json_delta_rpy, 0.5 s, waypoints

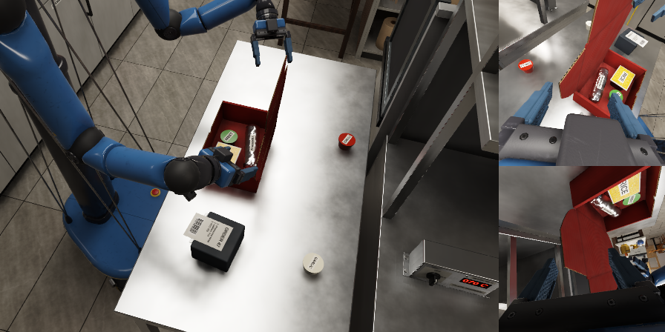R 556 -159 244, 36 74 -57, -90 44 0, 83. L 551 256 247, 38 -72 -58, -89 -47 -1, 93. Base. Camera 696 -756 1067, -11 58 -81, 96 26 6

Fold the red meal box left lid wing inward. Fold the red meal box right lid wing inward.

{"right": {"position": {"x": 19.4, "y": 40.0, "z": -9.8}, "rotation": {"roll": 0.0, "pitch": 0.0, "yaw": -0.5}, "grip": 0.99}, "left": {"position": {"x": 22.2, "y": -34.4, "z": -10.4}}, "base": {"forward": 0.1, "left": 0.0, "turn_left": 0.0}}
